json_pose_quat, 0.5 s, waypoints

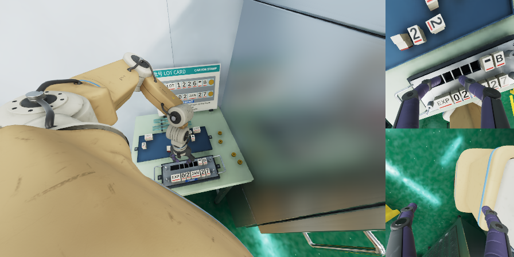R -3 -304 596, 0 0 -100, 0 100 0, 126, tips 0 -74 146, 0 74 147. L 245 289 913, 1 0 -100, 55 -83 1, 35, tips 0 26 146, 0 -26 146. Base. Head 43 50. Camera 69 53 1523, 46 44 -77, 68 -73 0
{"right": {"position": [-0.003, -0.304, 0.596], "rotation": [0.001, 0.000, -1.000, 0.001], "gripper": 0.126, "thumb": [0.000, -0.074, 0.146], "index": [0.000, 0.074, 0.147]}, "left": {"position": [0.245, 0.289, 0.913], "rotation": [0.003, 0.957, 0.290, 0.004], "gripper": 0.035, "thumb": [0.000, 0.026, 0.146], "index": [0.000, -0.026, 0.146]}, "base": [0.000, 0.000, 0.000], "head": [0.754, 0.880]}

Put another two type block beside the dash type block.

{"left": {"position": [0.266, 0.344, 0.911], "rotation": [0.002, 0.699, 0.715, 0.003], "thumb": [0.000, 0.025, 0.146], "index": [0.000, -0.025, 0.146]}}
